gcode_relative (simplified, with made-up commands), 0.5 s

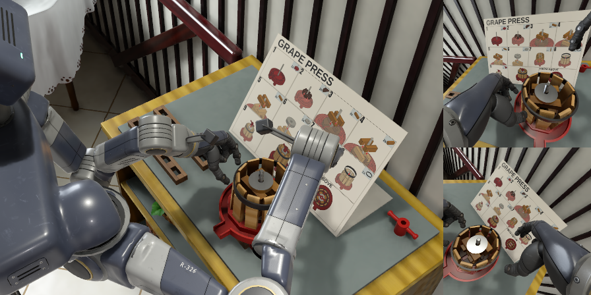R 533 -219 244, -6 12 -99, 89 45 0, 75, tips 15 3 124, 24 91 125, 6 95 125, -10 41 66, -21 39 60. L 451 -76 160, 25 -43 -87, -87 -50 0, 29, tips 15 -16 124, 15 -77 125, 6 -44 73, -10 -40 65, -21 -40 59. Base. Camera -27 -725 1143, 38 55 -75, 82 -57 0

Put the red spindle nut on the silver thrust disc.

T1 G91 G1 X57.8 Y-79.7 Z-55.3 A-2.7 B-1.5 C-15.5 S51.8
T1 M100 (thumb) 0.1 7.3 -0.3
T1 M100 (index) -0.1 -8.9 -0.4
T1 M100 (middle) -0.1 -12.3 -0.4
T2 G91 G1 X-36.8 Y37.9 Z42.4 A0.0 B0.0 C0.0 S33.2
T2 M100 (index) 0.0 -1.2 0.0
T2 M100 (little) 0.0 1.0 0.2
